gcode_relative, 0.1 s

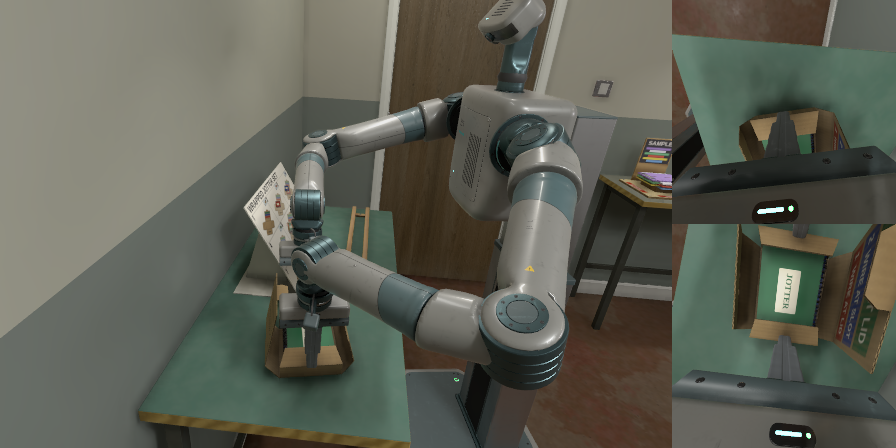R 528 159 57, -1 14 -99, 100 6 0, 0. L 517 342 58, 1 -14 -99, 100 6 0, 0. Base. Camera 540 1001 670, -8 -91 -42, -100 6 5

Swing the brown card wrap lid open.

T1 G91 G1 X-0.7 Y0.0 Z-0.1 A0.1 B-3.2 C-0.6 S0.0
T2 G91 G1 X0.2 Y3.8 Z0.0 A0.3 B-0.5 C-3.2 S0.0
